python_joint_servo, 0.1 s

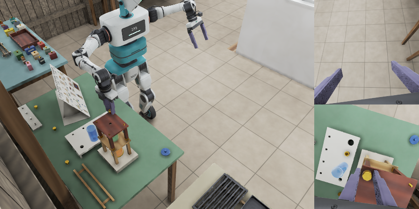R joints 104 51 -94 50 92 -101 -101, 546 -495 1061, -1 0 -100, 99 17 -1, 33. L joints 103 68 -76 118 80 -95 57, 490 331 1131, 49 9 -87, 17 -98 0, 128. Torso joints 389. Base. Camera 1487 -919 2112, -54 44 -72, 66 75 -3
right.servo_j([1.812, 0.894, -1.634, 0.878, 1.609, -1.769, -1.757])
right.gripper.move(0.033)
left.servo_j([1.790, 1.187, -1.331, 2.054, 1.398, -1.653, 1.002])
left.gripper.move(0.128)
torso.move(0.389)
base.move(0.000, 0.000, 0.000)

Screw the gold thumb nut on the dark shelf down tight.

right.servo_j([1.839, 0.892, -1.689, 0.876, 1.645, -1.754, -1.847])
right.gripper.move(0.000)
left.servo_j([1.792, 1.186, -1.331, 2.053, 1.399, -1.655, 1.002])
